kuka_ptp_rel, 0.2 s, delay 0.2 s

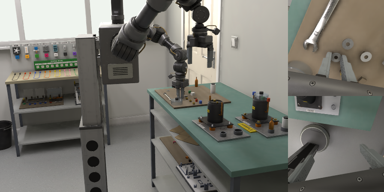R joints -28 139 49 131 -65 36 142, 389 -301 392, 0 0 -100, 50 -87 0, 110. L joints 89 53 -123 101 -56 -7 -106, 457 413 27, 0 0 -100, 89 46 0, 22. Torso joints 833. Base. Camera 4 -1715 666, 9 96 -28, 99 -11 -3

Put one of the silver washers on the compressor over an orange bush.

L: PTP_REL {A1 0.77, A2 0.17, A3 0.15, A4 0.68, A5 -0.72, A6 0.20, A7 0.23}
L: GRIP(18.7)
